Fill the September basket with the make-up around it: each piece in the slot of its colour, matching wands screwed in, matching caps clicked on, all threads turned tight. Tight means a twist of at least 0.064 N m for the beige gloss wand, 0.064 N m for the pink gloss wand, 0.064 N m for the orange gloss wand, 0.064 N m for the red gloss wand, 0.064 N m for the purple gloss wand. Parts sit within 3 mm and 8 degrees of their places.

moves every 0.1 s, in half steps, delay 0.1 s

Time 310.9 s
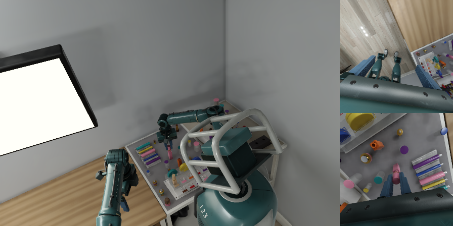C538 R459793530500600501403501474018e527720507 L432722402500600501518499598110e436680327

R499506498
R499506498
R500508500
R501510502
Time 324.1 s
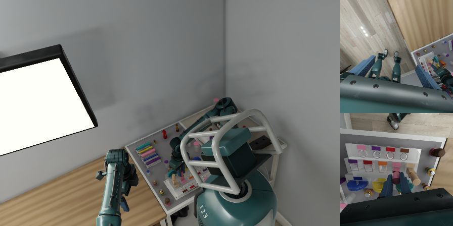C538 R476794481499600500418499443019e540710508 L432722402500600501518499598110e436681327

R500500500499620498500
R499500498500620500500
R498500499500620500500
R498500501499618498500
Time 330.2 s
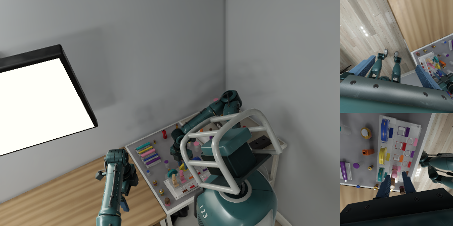C538 R484780483500600499581499441033e548693505 L432722402500600501518499598110e436680327

R612528524502494499500
R610534525500494500500
R611536527500494500500
R611536527500494500500
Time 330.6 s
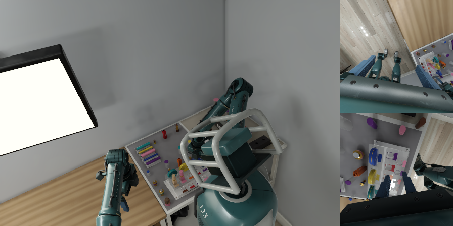C538 R505786487500600499583500444033e554678499 L432722402500600501518499598110e436680327

R613536526502494499500
R613538526502494499500
R610538525500494500500
R601538522500496500500
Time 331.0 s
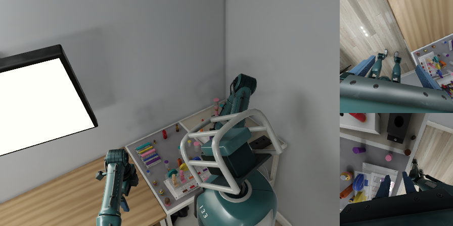C538 R529794492500600500585500448033e557670494 L432722402500600501518499598110e436680327

R574538515502496499500
R540536509
R516522504
R504508501499500498500
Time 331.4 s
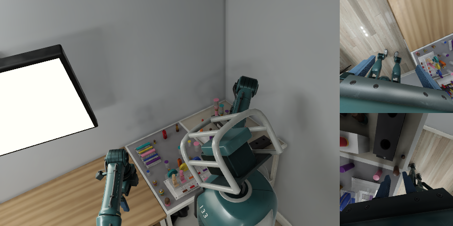C538 R542802495500600500586501450033e560674495 L432722402500600501518499598110e436680327

hold
hold
hold
R498510501
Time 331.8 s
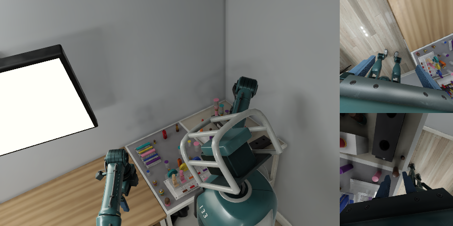C538 R542802495500600500586500450033e559674495 L432722402500600501518499598110e436680327

R497522503498500501497
R497534503
R499540502500500500497
R498532501
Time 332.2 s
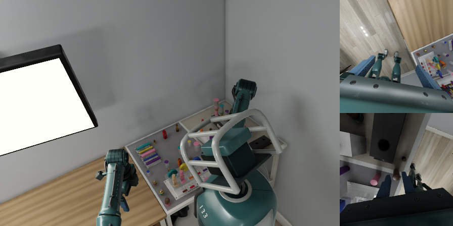C538 R542808496500600499586500450027e560680498 L432722402500600501518499598110e436680327

R500520500500500500497
R502510499
R500504500500500500497
hold
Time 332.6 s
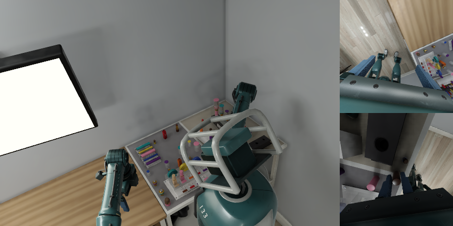C538 R542811496500600499586499450021e560683499 L432722402500600501518499598110e436680327

R500498500500500500497
hold
R500494500
R500462500
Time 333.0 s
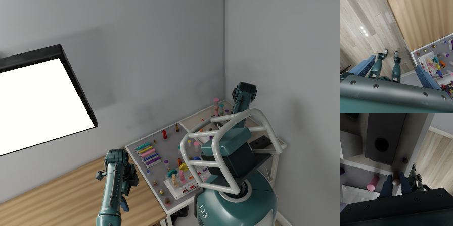C538 R542811496500600499586499450020e560683499 L432722402500600501518499598110e436680327

R500426500
R502412499
R499414498e440406466
R498430501e442422468
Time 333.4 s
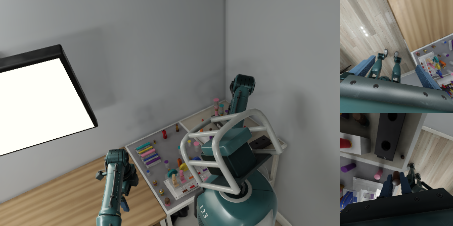C538 R542794495500600499586499450020e552665492 L432722402500600501518499598110e436680327

R499446502e486446462
R499454502e533462457
R499456498
R501468498
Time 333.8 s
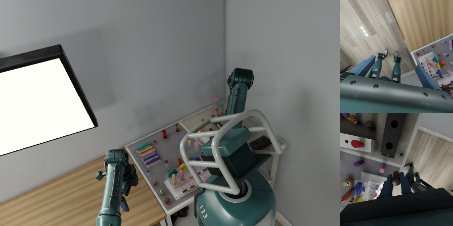C538 R542783496500600499586499450020e555655483 L432722402500600501518499598110e436681327

hold
hold
hold
hold
